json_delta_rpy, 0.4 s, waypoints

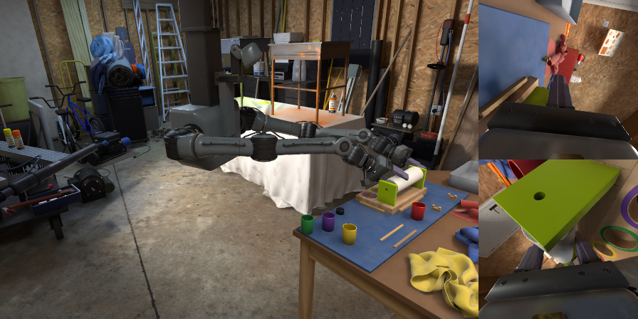R 781 164 100, 78 37 -51, -61 23 -76, 59. L 846 348 97, 88 -40 -25, 24 -9 97, 0. Base. Camera 868 -1062 613, -52 78 -35, 84 54 -4

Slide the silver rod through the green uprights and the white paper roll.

{"right": {"position": {"x": -0.9, "y": -4.0, "z": 1.2}, "rotation": {"roll": -0.5, "pitch": 0.1, "yaw": 0.0}, "grip": 0.52}, "left": {"position": {"x": 0.8, "y": 0.4, "z": 0.8}}}
